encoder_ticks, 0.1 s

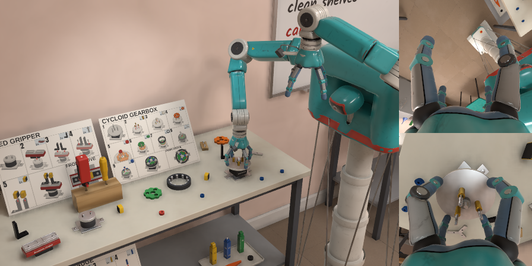R joints 56 75 -110 110 -122 39 -24, 289 -412 69, 0 0 -100, -5 -100 0, 98, tips 0 -58 123, 56 0 123, 0 53 123, -55 0 123. L joints 111 42 -63 85 -65 109 -16, 409 92 607, 0 0 -100, 0 -100 0, 126, tips 0 73 123, 73 0 123, 0 -73 123, -73 0 123. Torso joints 626. Base. Camera 1378 1093 1151, -45 -77 -45, -86 51 -1
2684,2899,799,3302,663,2491,1778,98,0,-58,123,56,0,123,0,53,123,-55,0,123,3310,2526,1332,3015,1314,3293,1866,126,0,73,123,73,0,123,0,-73,123,-73,0,123,626,0,0,2048

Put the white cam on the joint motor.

2683,2897,799,3301,664,2491,1778,77,0,-51,124,44,0,124,0,41,123,-44,0,124,3310,2525,1332,3014,1314,3293,1866,126,0,73,123,73,0,123,0,-73,123,-73,0,123,626,0,0,2048
